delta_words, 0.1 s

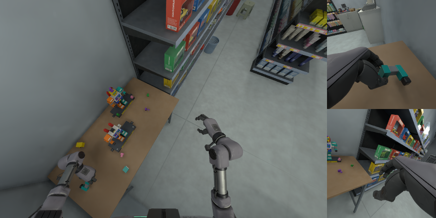R 215 649 184, -29 90 31, -7 -34 94, 50, tips 15 15 124, 23 79 125, 5 79 125, -11 40 66, -27 37 60. L -523 907 -148, -19 91 -38, -93 -4 37, 23, tips 15 -28 124, 22 -66 125, 5 -66 125, -11 -40 61, -27 -38 56. Base. Head 0 66. Camera 980, 0 91 41, 100 0 0

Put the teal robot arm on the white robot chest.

R right 0 tipaway 0 open 1t500500500i500500500r500500500l500500500 L right 24 up 38 away 32 tipaway 2 ccw 10 tipleft 5 close 15t502485496i499508498m500507498r500499498l500500498 B500500500
